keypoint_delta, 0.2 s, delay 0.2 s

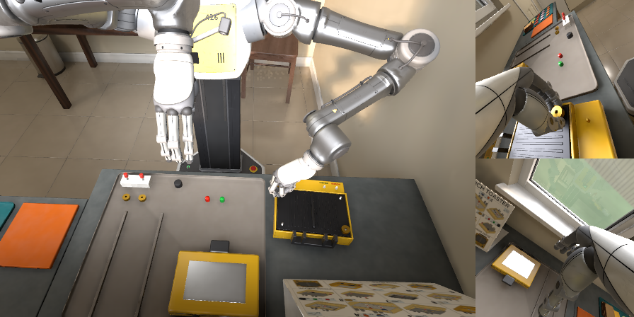R -96 394 392, 0 100 0, -4 0 -100, 104, tips 9 -10 133, 25 112 135, 7 113 135, -11 113 131. L 144 766 504, 0 100 -1, 96 0 28, 19, tips 15 -32 135, 25 -67 135, 7 -68 136, -11 -45 65. Base. Camera 836, 0 77 64, 100 0 0

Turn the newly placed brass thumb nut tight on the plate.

R501499501499501501499501501 L500492500489500524510500478t500503500i500497500m500497500r500500500 B500500500
